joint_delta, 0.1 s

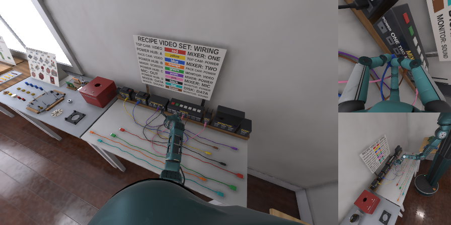R joints 26 18 80 29 -59 50, 623 -246 82, 66 -56 -51, -37 -83 43, 8, tips 0 -17 151, -1 -1 145, -15 9 151. Torso joints 753. Base. Head -18 50. Camera 104 -24 794, 61 -20 -76, -30 -95 0

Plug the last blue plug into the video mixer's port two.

R501502493505501495492t500515492i494497496m519489489 B500500500
